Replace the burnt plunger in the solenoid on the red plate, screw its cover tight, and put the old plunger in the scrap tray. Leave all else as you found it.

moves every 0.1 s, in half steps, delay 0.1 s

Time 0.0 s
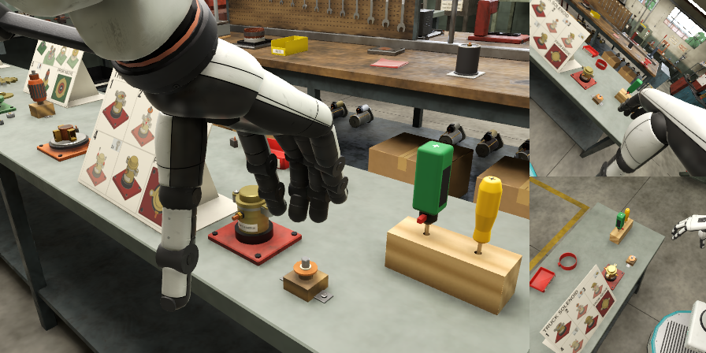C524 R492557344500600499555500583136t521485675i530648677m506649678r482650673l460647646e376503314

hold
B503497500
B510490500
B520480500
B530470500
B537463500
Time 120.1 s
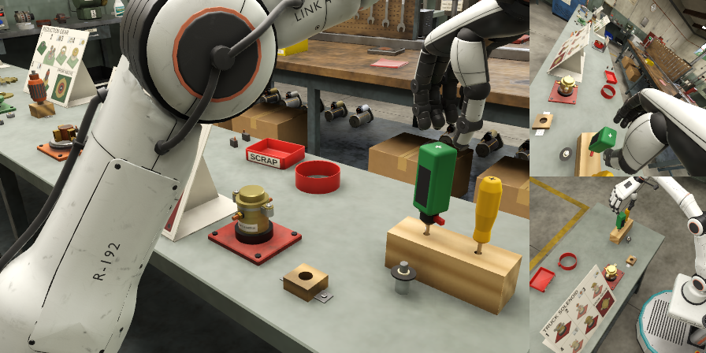C524 R565559418498600501477498597060t521525677i530607678m506607678r482608673l461610655e487514344

hold
hold
hold
R494500500501490499500
R492504503503480500500
R492520506503480500500
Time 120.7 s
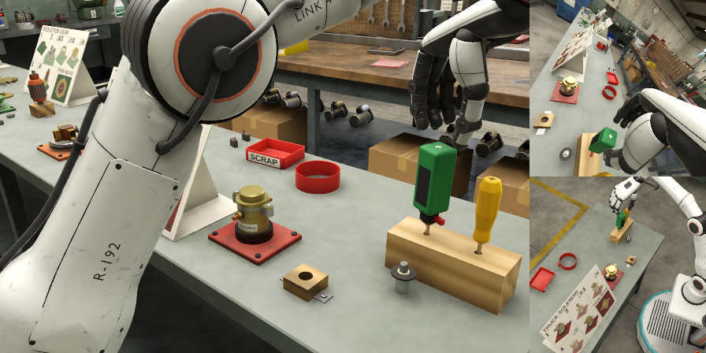C524 R564559419498600502470497595060t521525677i530607678m506607678r482608673l461610655e488515345

R493538504503484500500
R494550500
R496556499500498500500
R497550497
R497538500
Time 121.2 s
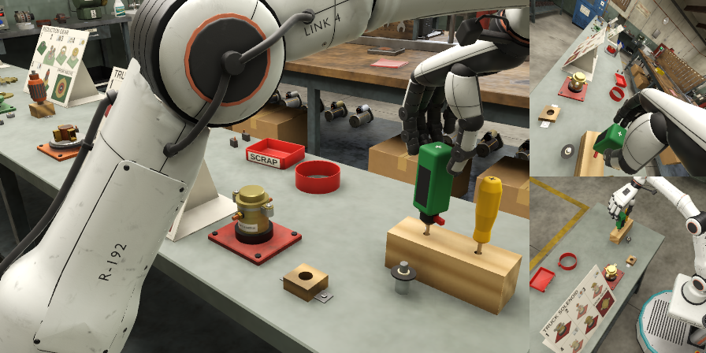C524 R563572420498600503463497593060t521525677i530607678m506607678r482608673l461610655e489515346

R499518499
hold
R497498497
Rt500503500i500497500m500498500r500497500l500499500
Rt500505500i500495500m500495500r500495500l500497500
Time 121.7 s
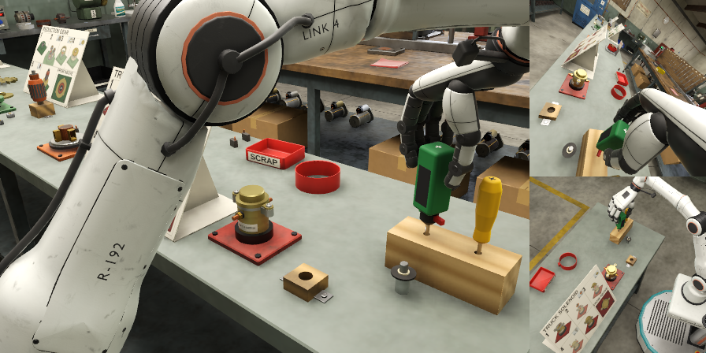C524 R563575420498600503463497593060t521526677i530606678m506607678r482607673l461610655e488515345

Rt500505500r500495500
Rt500505500i500495500m500495500r500495500l500497500
Rt500504500i500495500m500495500r500495500l500497500
Rt500504500i500495500r500495500l500497500
Rt500504500i500495500m500496500r500495500l500496500
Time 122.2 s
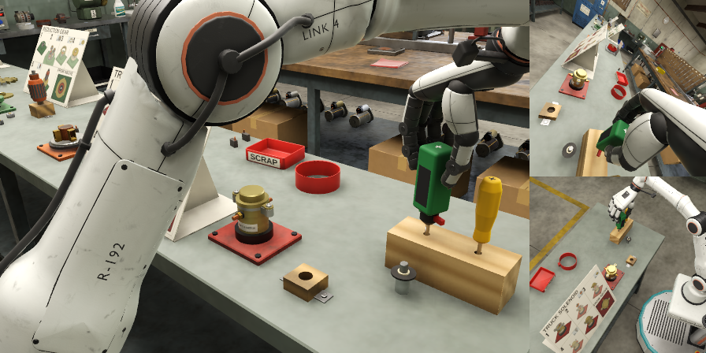C524 R563575420498600503463497593045t521532677i530599678m506599678r482600673l461606655e488515345

Rt500504500i500495500m500496500r500495500l500496500
Rt500504500i501500500m500495500r500495500l500496500
Rt500500499i500499500m501500500r500496500l500495500
Rt500505499i500497499m500500499r500497500l500493500
Rt501509498i500494499m500498499
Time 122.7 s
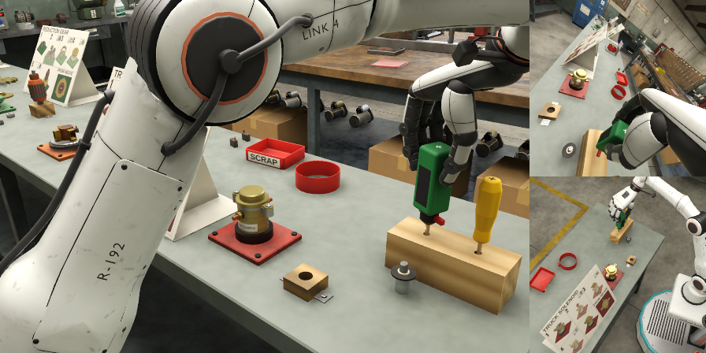C524 R563575420498600503463497593040t522535676i530596678m506597678r482592673l461598655e488515345

Rt501512498i500493498m500496499
hold
Ri499492498m500496499r500499500l500498500
hold
Rt501511498
hold
R499498499500510500500
R499498499499522501500
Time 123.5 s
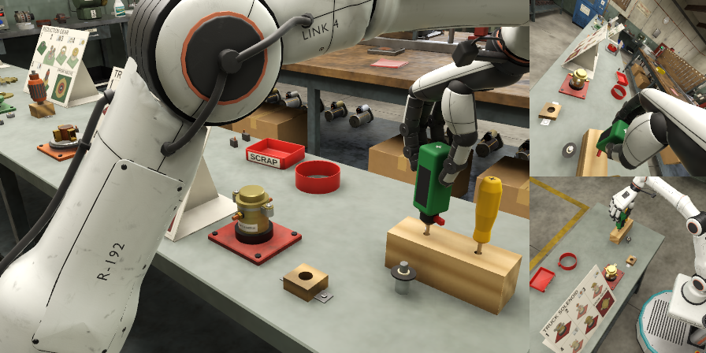C524 R563575420498600503463497593038t522537676i529595678m506597678r482590673l461593655e488515345

R499498499499530501500
R500498500500536500500
R499498499500538500500
R499498499500538500500
R499498499500538500500
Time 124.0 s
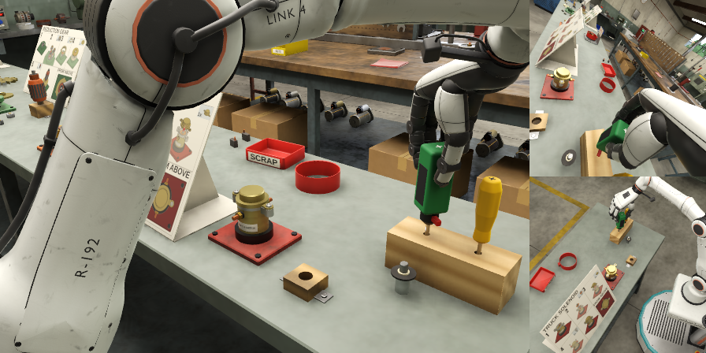C524 R563575420497600502493497600038t522537676i529596678m506597678r482590673l461593655e478509341

R499498499500538500500
R499498499499538499500
R500498497499538499500
R500498497499538499500
R499498499500538500500
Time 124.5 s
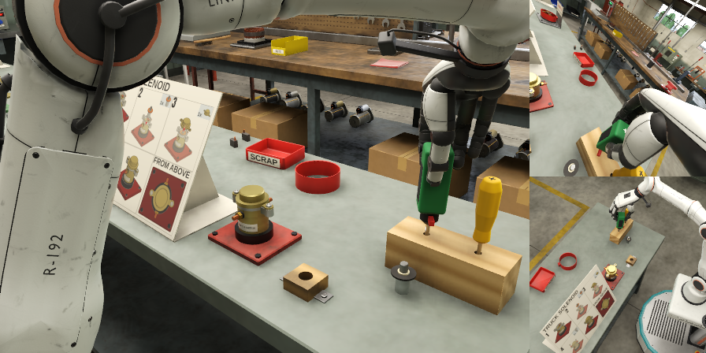C524 R563575421497600503529498596038t522538676i530596678m506597678r482590673l461593655e469505338

R499498499499538499500
R499498496499538499500
R499498499499538499500
R499500499499536499500
R499498499499530499500
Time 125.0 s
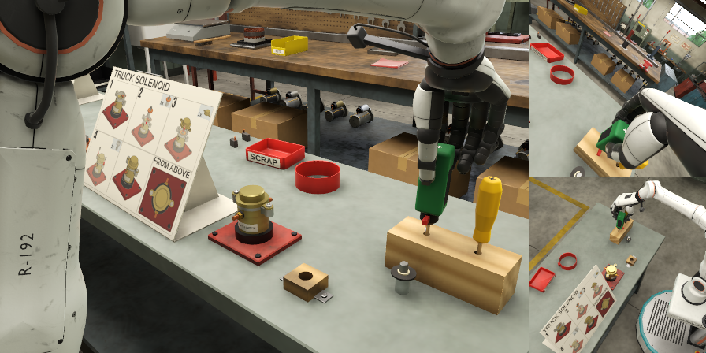C524 R563575421498600503561499579038t522537676i530596678m506597678r482590673l461593655e461503335

R499498499500522500500t500508498i500494499
R499498499500512500500t500503500i500498500m500499500
Rt500499500i500501500m500501500r500501500l500501500
R500500497t500499500i500501500m500502500r500502500l500502500
R500500497t500498500i500502500m500502500r500503500l500503500
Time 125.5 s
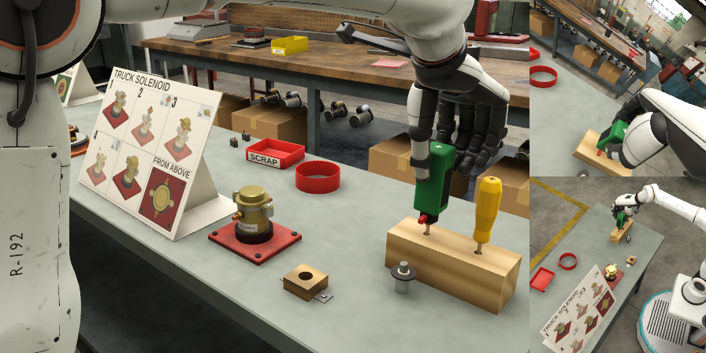C524 R563575421498600503571499570041t522536677i530597678m506598678r482591673l462594655e459503335

Rt500498500i500502500m500503500r500503500l500503500
Rt500494500i500506500m500505500r500507500l500507500
Rt500491500i500509500m500508500r500513500l500515500
Rm500506500r500513500
hold
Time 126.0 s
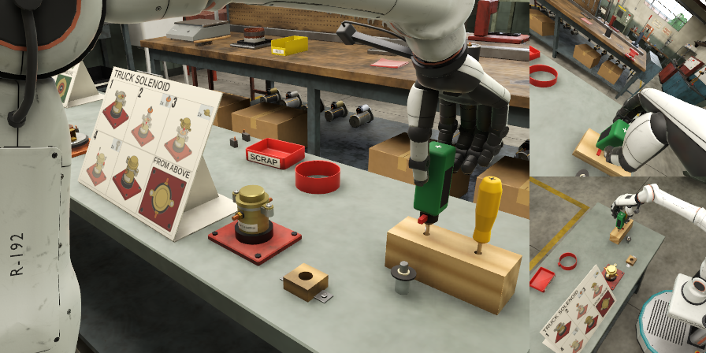C524 R564575421498600503571499570055t522529677i530605678m506605678r482602673l462606656e459503335

hold
hold
Rl499500500
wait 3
R499480499t499500500
R499460499
R499436499
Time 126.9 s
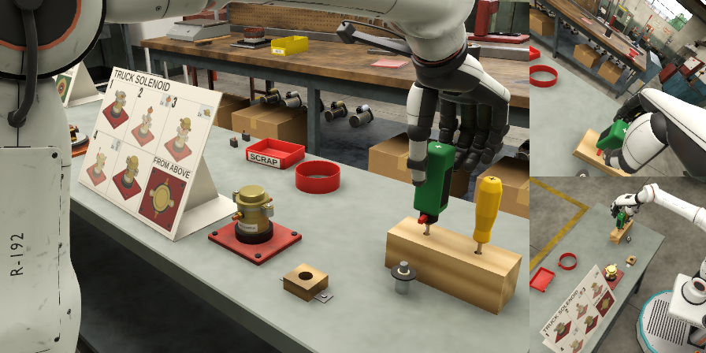C524 R564574421498600503571499570060t522526677i530607678m506607678r482608673l461611655e459503335

R497426497499502501500
R494428492497510500500
R488446486496518499500
R481472482496528499500
R477492478496534499500
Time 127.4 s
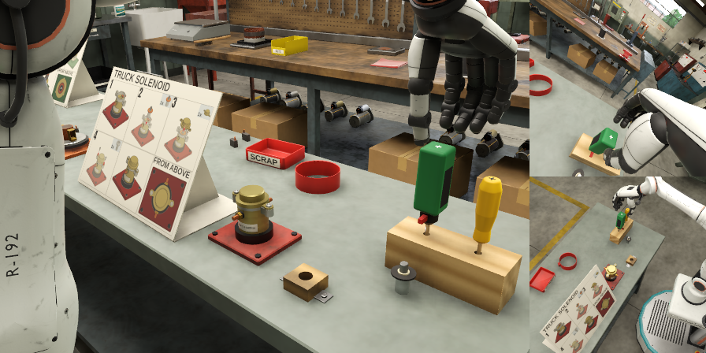C524 R562556419499600502578500563060t521526677i530607678m506607678r482608673l461611655e456502333

R474504475494536497500
R474504475494536497500
R474504475493538499500
R476504476493536499500
R476506476491536497500
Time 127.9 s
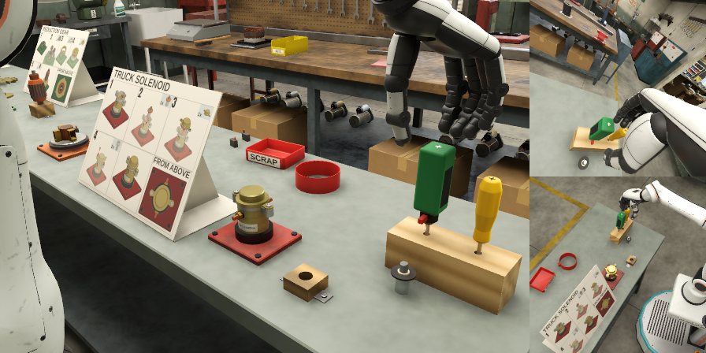C524 R556557412501600498595500532060t521526677i530607678m506607678r482608673l461611655e449501328

R476506476491536497500
R476506476493538499500
R477508478493538499500t500503500i500496500m500497500r500497500l500499500
R480516481493536499500t500509500i500491500m500491500r500491500l500493500
R483524483492536500500t500512500i500487500m500488500r500488500l500489500
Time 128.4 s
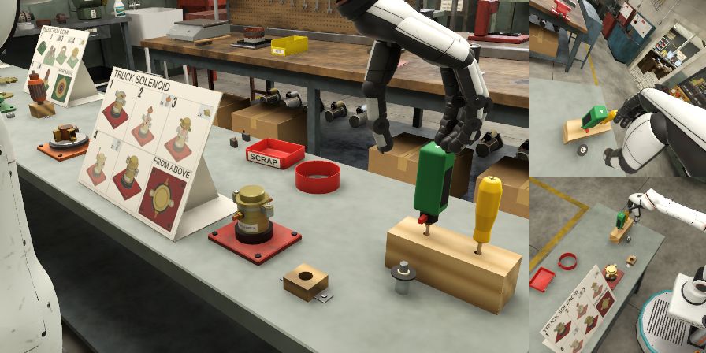C524 R550558406502600494600497497057t521527677i530605678m506606678r482606673l461610655e448501328

R487532488492536500500t500512500i500487500m500488500r500488500l500489500
R493542493492536500500t500509500i500494500m500495500r500495500l500490500
R494552497493536502500t500503500i500496500m500495500r500495500l500495500
R499556499493536499500t500499500m500499500l500497500
R501558501493538499500t500502499i500496499m500497499r500498500
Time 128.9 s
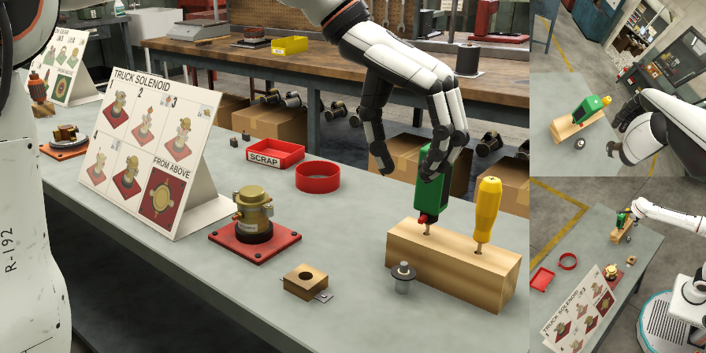C524 R547567404501599489594496467030t521541677i530592678m506593678r482594673l461595656e452502334

R500560503493538499500t500502500i500499500m500499500
R503564503493536499500t500503499i500499499
R503568503494534500500t501505499i500498499m500498500
R506570506496526501500t500500501i500501500m501500500
R507572507497516500500t500499501m500501500
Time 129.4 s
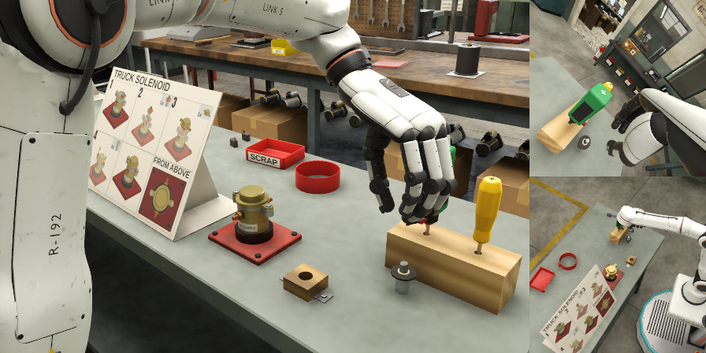C524 R548585404497599484575491435023t522545676i530588677m506590678r482592673l461595656e463507351

R507568507499508499500m500501500
R507562507t500499500
R506548506
R503532503
R500514500
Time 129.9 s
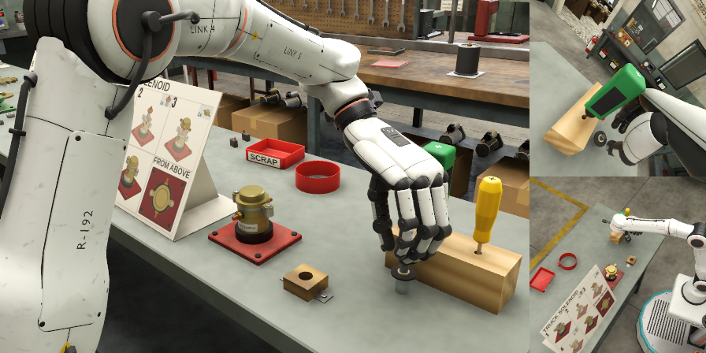C524 R550602407497598483572490431027t521542677i530590678m506591678r482592673l461595656e468510357

R500506497
hold
hold
R499498499
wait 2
R500510500
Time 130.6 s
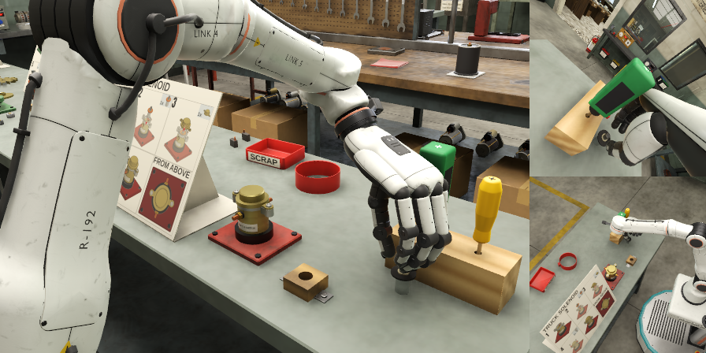C524 R550604407497599483572490431027t521542677i530590678m506591678r482592673l461595656e468510357

R500520500
R500524497
R500518497
R500510497
hold
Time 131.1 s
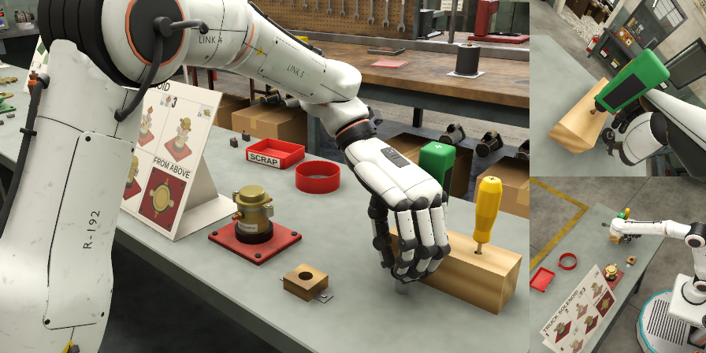C524 R551609407497598483572490431027t521542677i530590678m506591678r482592673l461595656e469511359

R499498499
Rt500504500i500497500m500497500r500497500l500496500
Rt500506500i500495500m500495500r500495500l500494500
Rm500495500r500495500l500494500
Rt500505500i500495500m500495500r500495500l500494499
Rt500505500i500495500m500495500r500495500l500494500
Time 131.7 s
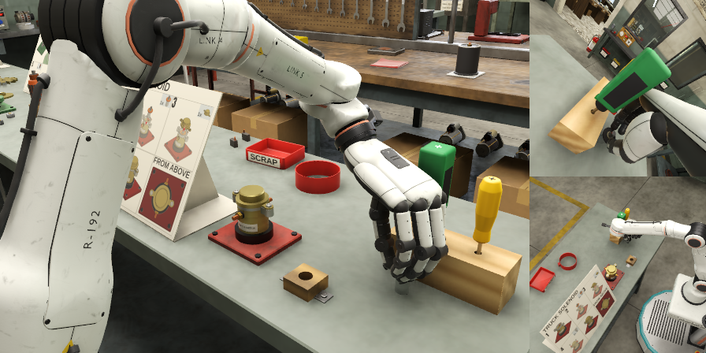C524 R550609407497599483572490431017t521548677i530586678m506586678r482587673l461589656e469511359

Rt500505500i500495500m500495500r500495500l500494500
Rt500505500i500495500m500495500r500494500l500495500
Rt500501500i500499500m500495500r500494500l500494500
Rt500500499m500495500r500494500l500495500
Ri500500499m500495500r500495500
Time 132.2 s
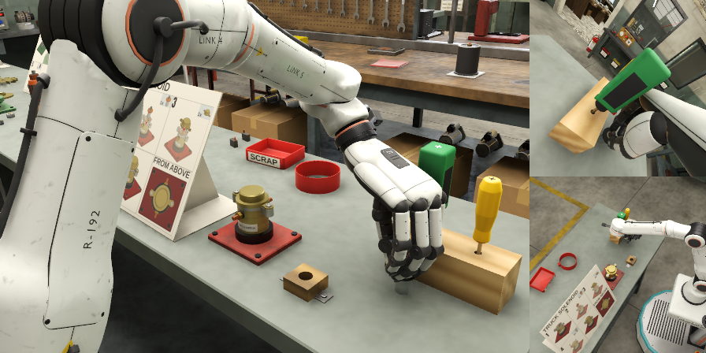C524 R551609407497599483572490431008t521551677i530582679m506578678r482578673l461580655e469511359

Rt500506499i500496499m500500499l500498500
Rt501511498i500493499m500500499
Rt501515496i499491498m500500499
Ri499491497
Rt502515495i499490496m500498499r500499500l500499500
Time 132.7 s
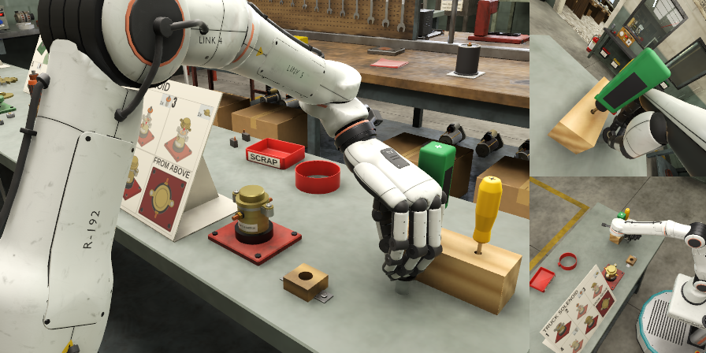C524 R550609407497599483572490431004t520553677i530582679m506576677r482574673l461577655e469511359

Rt503514496
Ri499489497
hold
hold
hold
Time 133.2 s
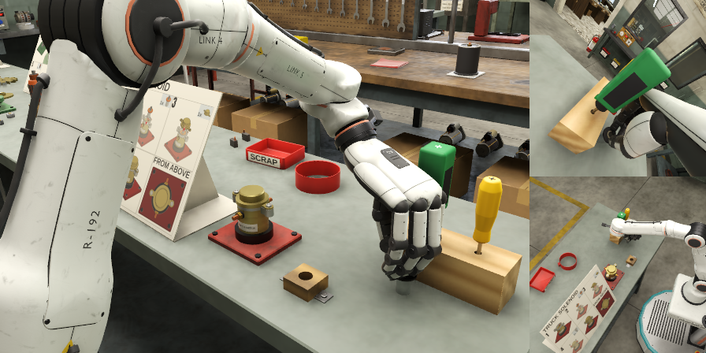C524 R550609407497599483572490431003t520554677i530582679m506574676r482573673l461576655e469511359

hold
R500500497
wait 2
R499486499
R494470500
R485450505t504513496i500488496m500499500r500499500l500499500
R473434508
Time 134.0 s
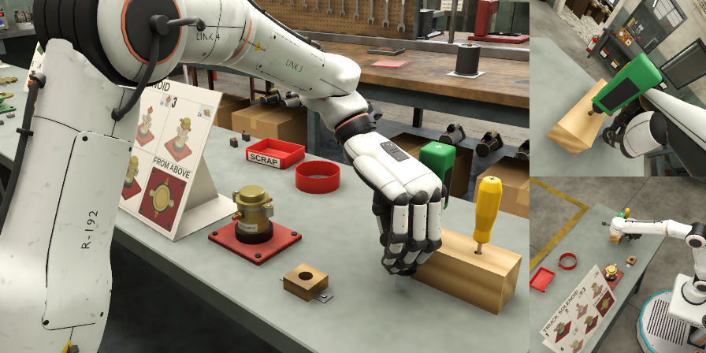C524 R550605407497599483572490431002t520555677i530582679m506574676r482573673l461576655e468511358

R462418513500498500500
R457410519499496501500
R453416538499488501500
R454432553500478500500
R463460562500470500500
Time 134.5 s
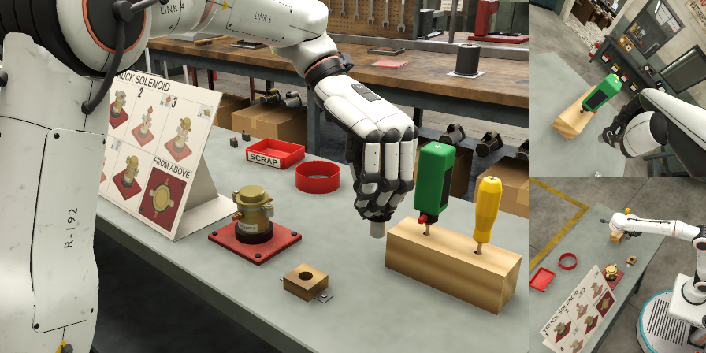C524 R538582416499599483578490438001t521555677i531582679m506573676r482572673l461575655e460507354

R473482566500464503500
R480498564500462503500
R483504561501462501500
R484506557503462500500
R485504553504462499500
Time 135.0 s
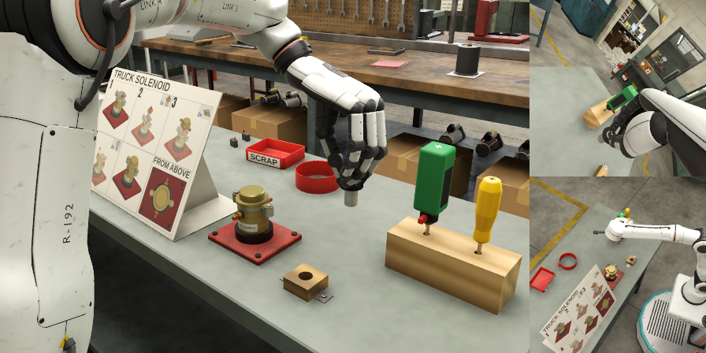C524 R532581433504598482594490468001t521555677i531582679m506573676r482572673l461575655e458507356

R485504553503462500500
R487502551503462500500
R487504551504462501500t505512496i498487495
R487502548504462501500
R487502546504462499500
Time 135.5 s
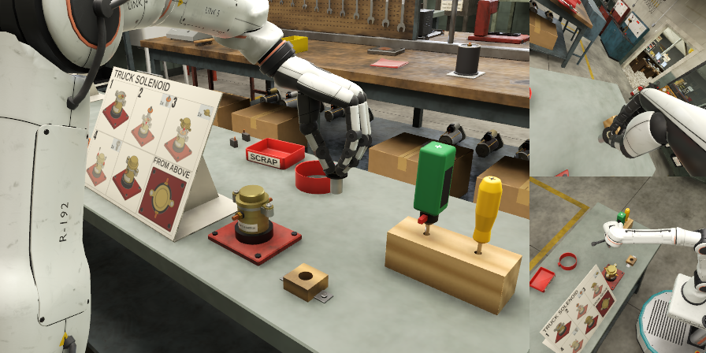C524 R529582447509598485600491503002t521554677i530581679m506573676r482572673l461575655e456507355

R488502544504462499500
R488502544504462501500
R488504544504462501500
R489502543504462501500
R489502543504462499500
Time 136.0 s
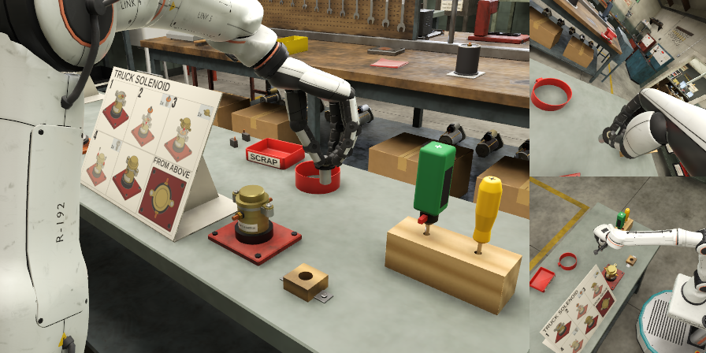C524 R526584460514598489592491537002t521554677i530581679m506573676r482572673l461575655e455506354

R489502543504462499500
R488502541504462501500
R489502543504464501500
R489502543504462501500
R489502543504462501500
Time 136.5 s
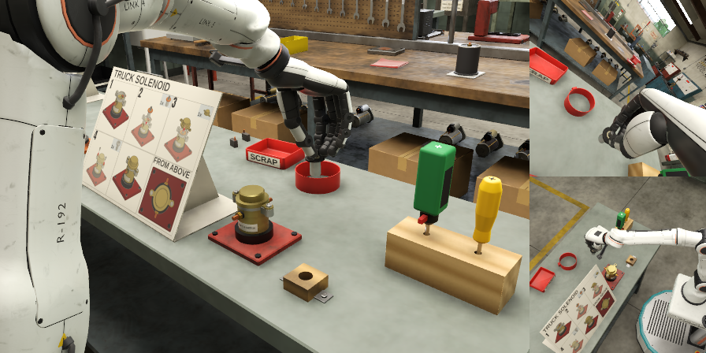C524 R522585473516599495574491567002t521554677i530581679m506573676r482572673l461575655e456507354

R491500541504462501500
R492502543504462501500
R491502544504464501500
R491502544504464501500
R490502545504462501500
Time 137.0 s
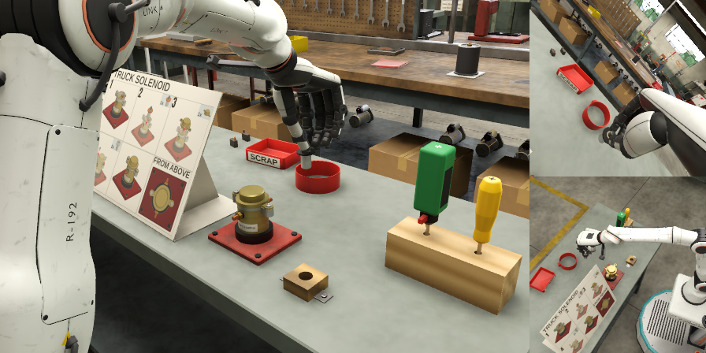C524 R519586485517599501546491588002t521554677i530581679m506573676r482572673l461575655e459509359

R491502547504462501500
R490500548504462501500
R490502548504462501500
R491504550504462501500
R491504553504462501500
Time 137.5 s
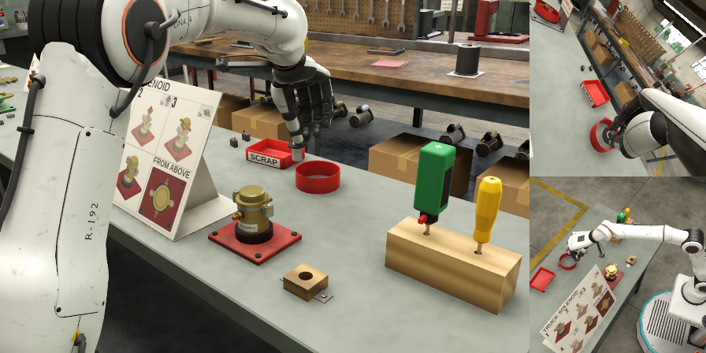C524 R516588499515599507513491599002t521554677i530581679m506573676r482572673l461575655e464514368

R490502554504462501500
R490502557503462503500
R490504560503464503500
R490506560503466503500
R488504558504466501500
